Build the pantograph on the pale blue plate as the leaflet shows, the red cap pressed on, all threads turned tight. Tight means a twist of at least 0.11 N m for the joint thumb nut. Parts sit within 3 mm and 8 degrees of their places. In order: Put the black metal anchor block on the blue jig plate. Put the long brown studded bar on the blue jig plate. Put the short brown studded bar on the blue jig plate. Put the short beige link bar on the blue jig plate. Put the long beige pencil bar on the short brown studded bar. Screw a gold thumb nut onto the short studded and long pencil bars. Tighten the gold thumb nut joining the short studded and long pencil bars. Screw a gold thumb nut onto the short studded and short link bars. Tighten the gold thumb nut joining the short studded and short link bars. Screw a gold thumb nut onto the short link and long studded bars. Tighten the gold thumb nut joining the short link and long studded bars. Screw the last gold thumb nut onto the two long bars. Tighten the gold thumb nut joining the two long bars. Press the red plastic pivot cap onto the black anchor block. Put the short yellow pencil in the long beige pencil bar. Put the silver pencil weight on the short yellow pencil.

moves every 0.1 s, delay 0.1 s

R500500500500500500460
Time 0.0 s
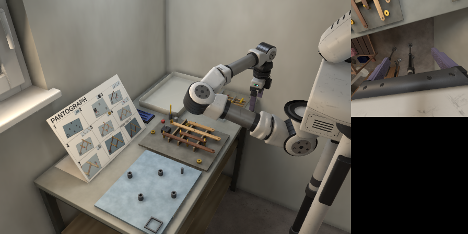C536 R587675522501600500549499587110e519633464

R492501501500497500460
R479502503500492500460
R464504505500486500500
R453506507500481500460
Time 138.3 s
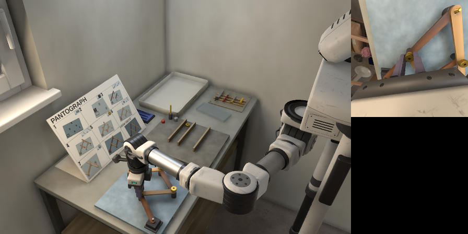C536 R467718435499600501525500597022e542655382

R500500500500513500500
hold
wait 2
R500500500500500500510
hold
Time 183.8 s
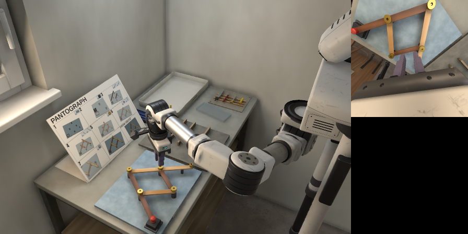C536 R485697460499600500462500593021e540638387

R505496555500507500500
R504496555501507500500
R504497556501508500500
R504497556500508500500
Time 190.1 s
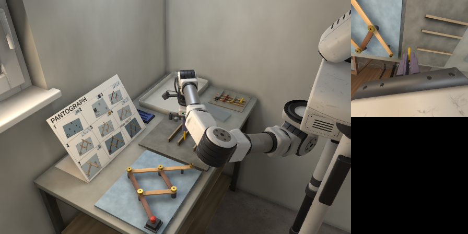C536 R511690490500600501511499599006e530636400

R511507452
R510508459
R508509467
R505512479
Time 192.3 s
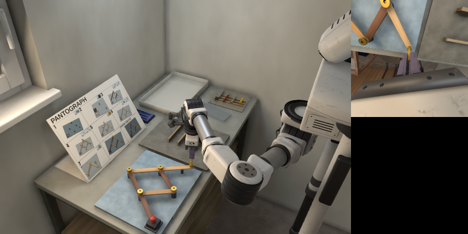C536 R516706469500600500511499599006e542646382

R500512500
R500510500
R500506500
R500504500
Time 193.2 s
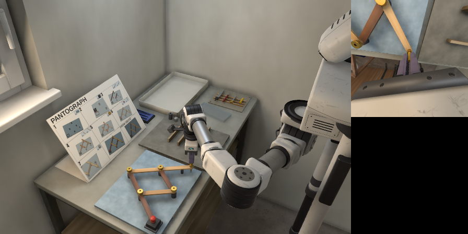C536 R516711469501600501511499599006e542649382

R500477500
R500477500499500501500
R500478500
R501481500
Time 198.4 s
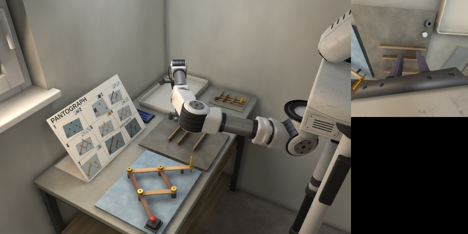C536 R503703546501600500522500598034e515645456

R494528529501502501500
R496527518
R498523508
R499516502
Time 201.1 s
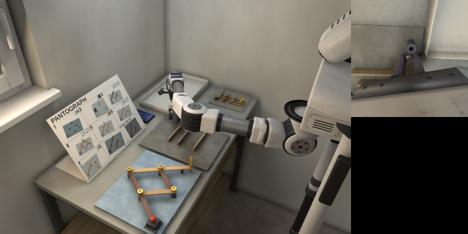C536 R501726559500600501524499597020e516657470

hold
hold
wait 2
R500487498
R501474495
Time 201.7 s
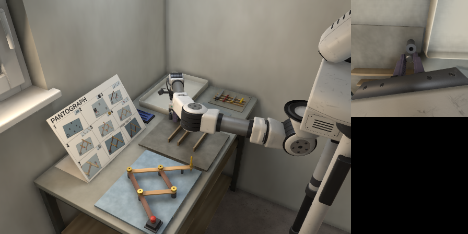C536 R501724559500600500524500597019e516656470

R502462486500499500500
R504459475
R506463464500499500500
R508469457
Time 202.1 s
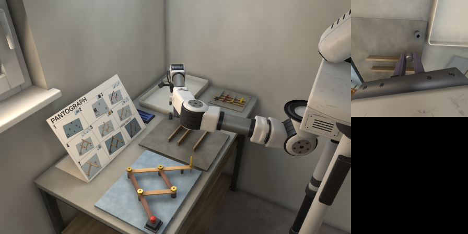C536 R502709550499600501523499597019e515647459

R508475452500498499500
R508480449499498499500
R509484448
R509487447499499499500
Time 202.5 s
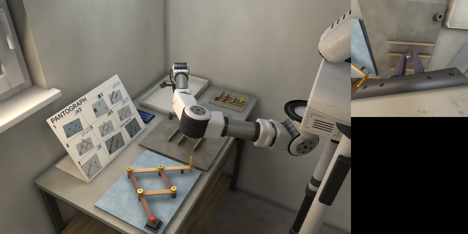C536 R506700529499600501521499598019e516641438

R509490447500498499500
R509492446
R510495446499499500500
R510496446499498500500
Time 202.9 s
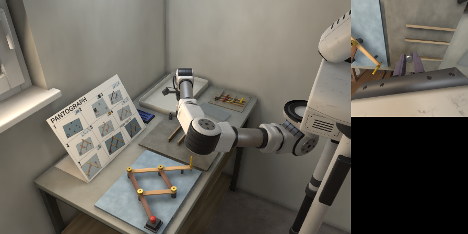C536 R509696510500600501519499598019e520640422

R510498446
R509500446500499499500
R509503447500499499500
R508504451
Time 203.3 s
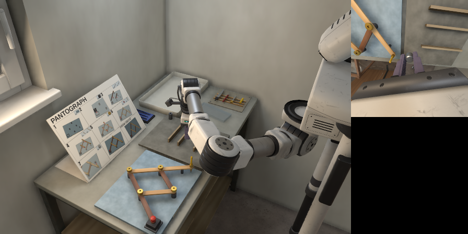C536 R513696488499600501517499598019e529639401

R507507458499499500500
R506509466499499500500
R504512478
R502513489500499499500
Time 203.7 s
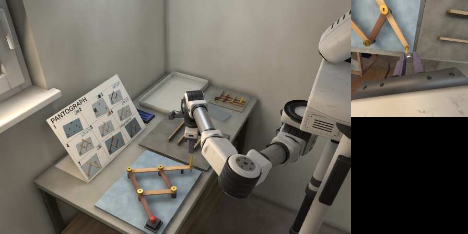C536 R516699471499600501516500599019e541642385

R500510496
R500505499500500500500
hold
hold
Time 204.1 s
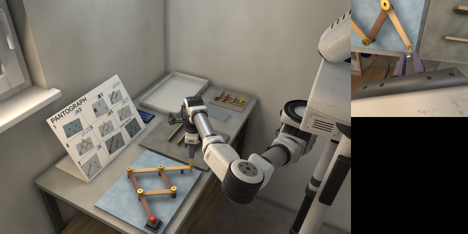C536 R516702469500600501515499599019e543645382

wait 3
R499502501
R499504501
R499504501
R500503500
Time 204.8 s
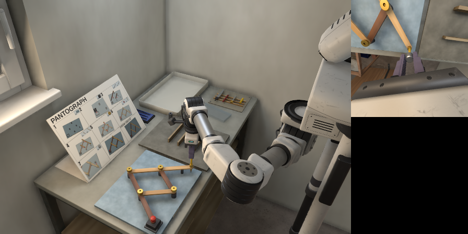C536 R516703470500600501515499599019e542645383

R499502500
hold
R500501500
hold
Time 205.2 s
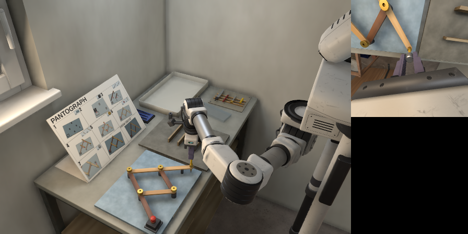C536 R515704470500600501515499599019e542646383

R501500500
R501500501
R500500501
R499501501
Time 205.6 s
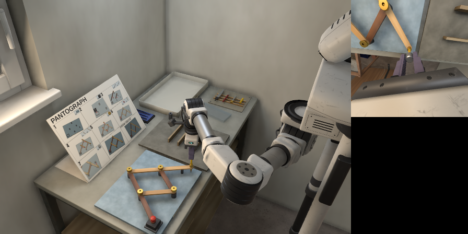C536 R516704470500600501515499599019e542646383

R499503500
R500505499
R500507499
R500507499
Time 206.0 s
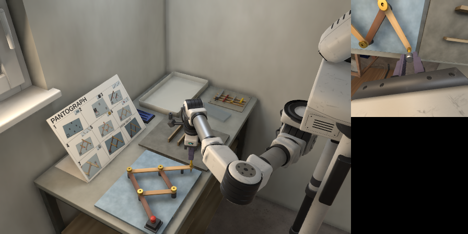C536 R515706470500600501515499599019e542647383

hold
hold
hold
hold
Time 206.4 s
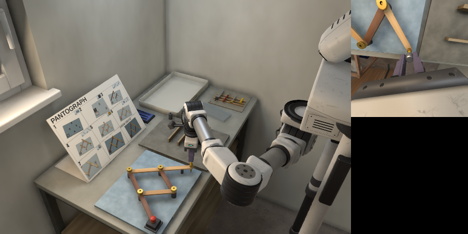C536 R515707470500600501515499599019e542647383

hold
R500501500500500500514
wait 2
R500500500
hold
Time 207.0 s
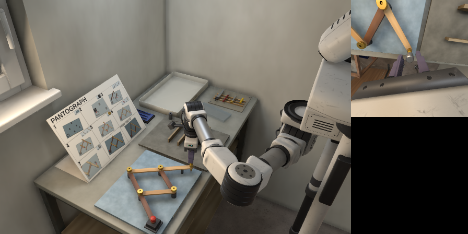C536 R515708470500600501515499599033e542647382

hold
R500494500
R500485500
R501473499
R504462498
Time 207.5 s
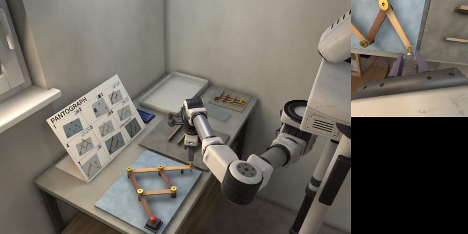C536 R516702469500600501515499599033e543644382

R511458496
R521461494
R528469491
R530477491
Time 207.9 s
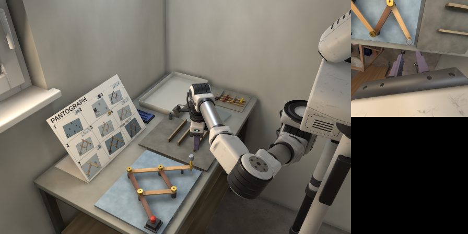C536 R523685467500600501515499599033e548637380

R526484492
R520489494
R512494496
R505497498
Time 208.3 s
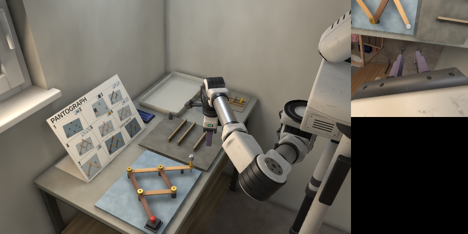C536 R532680464500600501516499599033e553635377

R501500500500500500500
hold
hold
R500500500
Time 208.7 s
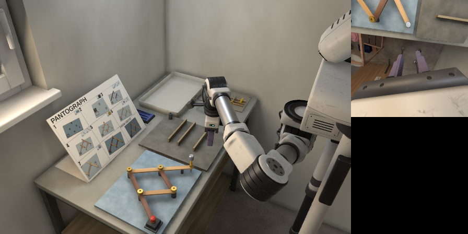C536 R532680464499600501516499599033e553635377

hold
hold
hold
hold
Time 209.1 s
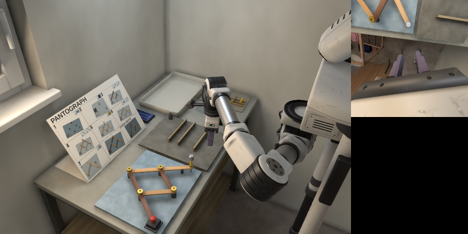C536 R532680464500600501516499599033e553635377

hold
hold
hold
hold
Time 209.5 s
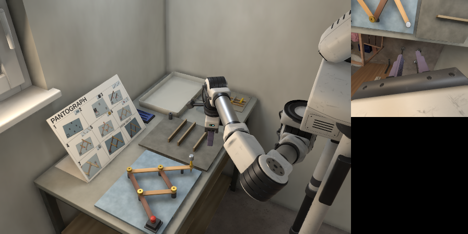C536 R532680464500600501516499599033e553635377

done
